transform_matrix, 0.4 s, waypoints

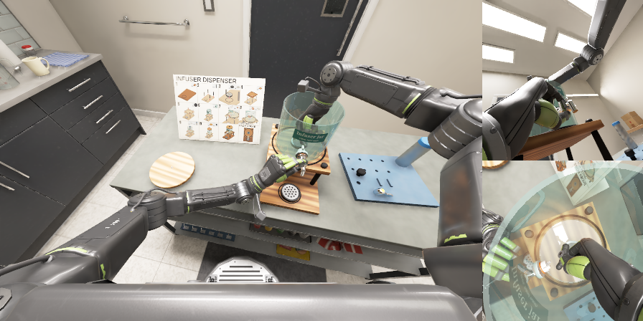R 497 -232 186, -68 -9 -73, 66 35 -66, 0, tips 37 81 89, 20 49 123, 7 44 74, -10 40 66, -21 39 60. L 415 -196 175, 33 -94 0, 1 1 -100, 6, tips 15 -34 124, 15 -63 125, 7 -46 62, -10 -43 56, -22 -42 51. Base. Head 0 52. Camera 99 -1 599, 62 0 -78, 0 -100 0
right matrix: -0.320 0.662 -0.678 0.497 0.931 0.354 -0.093 -0.232 0.179 -0.661 -0.729 0.186; gripper: 0.000; thumb: 0.037 0.081 0.089; index: 0.020 0.049 0.123; middle: 0.007 0.044 0.074; ring: -0.010 0.040 0.066; little: -0.021 0.039 0.060
left matrix: -0.944 0.014 0.331 0.415 -0.330 0.005 -0.944 -0.196 -0.015 -1.000 0.000 0.175; gripper: 0.006; thumb: 0.015 -0.034 0.124; index: 0.015 -0.063 0.125; middle: 0.007 -0.046 0.062; ring: -0.010 -0.043 0.056; little: -0.022 -0.042 0.051
base: 0.000 0.000 0.000
head: 0.001 0.899

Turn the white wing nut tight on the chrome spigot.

right matrix: -0.320 0.660 -0.679 0.496 0.930 0.355 -0.094 -0.237 0.179 -0.662 -0.728 0.190; thumb: 0.036 0.083 0.087; index: 0.020 0.048 0.122
left matrix: -0.944 0.010 0.330 0.415 -0.330 0.007 -0.944 -0.196 -0.012 -1.000 -0.004 0.175; gripper: 0.000; thumb: 0.021 -0.070 0.106; index: 0.026 -0.017 0.095; middle: 0.006 -0.046 0.061; ring: -0.011 -0.043 0.055; little: -0.022 -0.042 0.050
head: 0.000 0.898
